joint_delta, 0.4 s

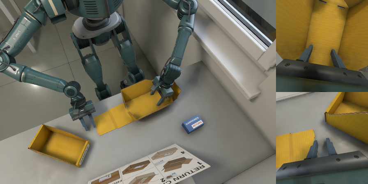R joints 52 64 -84 110 -154 53 73, 490 -310 16, 60 -5 -80, -8 -100 1, 28. L joints 79 21 -106 69 -77 55 -52, 525 49 17, -2 -34 -94, -100 7 0, 61. Torso joints 372. Base. Camera 892 -261 907, -44 24 -87, 51 86 -1

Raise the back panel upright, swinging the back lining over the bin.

R508506504508522499485502 L491497495494494490497499 T499 B500500500
